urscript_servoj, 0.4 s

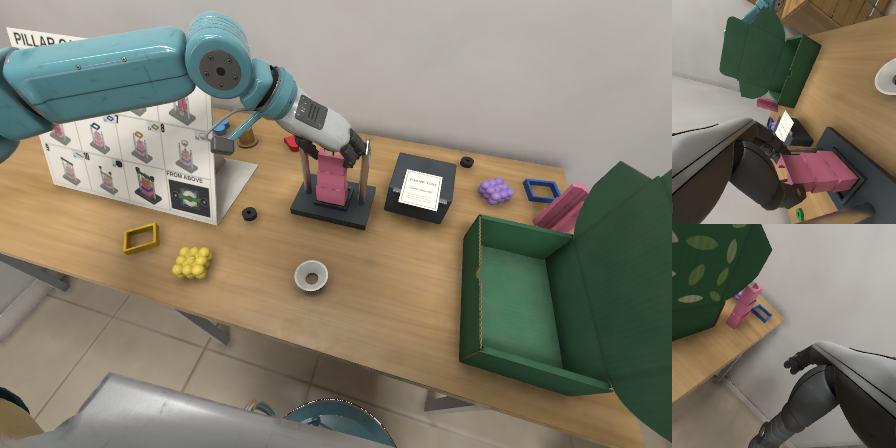R joints 1 54 36 117 61 -86 3, 429 -489 90, 0 0 -100, 100 0 0, 96, tips 15 -12 123, 21 106 124, 4 106 125. L joints 100 48 -85 111 89 -48 -40, 535 102 142, 47 -3 -88, 6 100 0, 40, tips 15 -18 124, 21 -73 125, 4 -73 125. Torso joints 231. Base. Head 12 54. Camera 172 16 455, 58 13 -81, 22 -98 0
servoj([0.0104, 0.9464, 0.6273, 2.0392, 1.0724, -1.5011, 0.0603]) # right
rq_move(0) # right
set_thumb([0.015, -0.012, 0.123]) # right
set_index([0.021, 0.106, 0.124]) # right
set_middle([0.004, 0.106, 0.125]) # right
servoj([1.7391, 0.8401, -1.4919, 1.9395, 1.5554, -0.8446, -0.6929]) # left
rq_move(147) # left
set_thumb([0.015, -0.018, 0.124]) # left
set_index([0.021, -0.073, 0.125]) # left
set_middle([0.004, -0.073, 0.125]) # left
set_torso([0.231])
set_base([0.000, 0.000, 0.0000])
set_head([0.2171, 0.9394])

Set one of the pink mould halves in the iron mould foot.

servoj([1.7285, 0.8390, -1.4955, 1.9384, 1.5443, -0.8364, -0.6926]) # left
rq_move(186) # left
set_thumb([0.017, -0.040, 0.119]) # left
set_index([0.020, -0.059, 0.122]) # left
set_middle([0.004, -0.065, 0.123]) # left
